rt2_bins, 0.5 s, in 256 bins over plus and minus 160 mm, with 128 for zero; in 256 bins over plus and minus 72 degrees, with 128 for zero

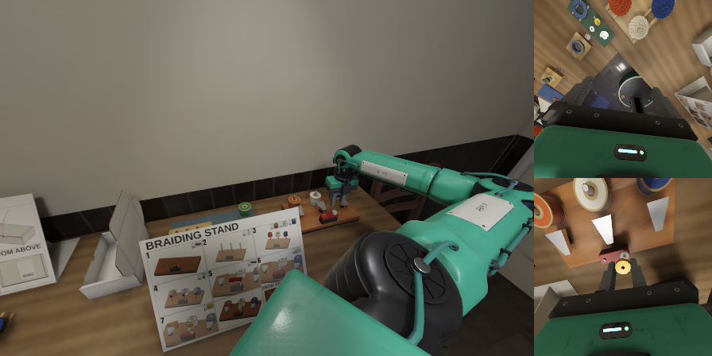R 258 -736 126, 0 0 -100, -65 -76 0, 26. L 624 336 377, 0 0 -100, 0 -100 0, 110. Base. Head -53 35. Camera 106 -72 683, 49 -65 -58, -80 -60 0

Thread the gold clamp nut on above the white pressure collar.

0 126 127 117 128 128 129 255 128 128 128 128 128 128 0 128 128 128 128 128
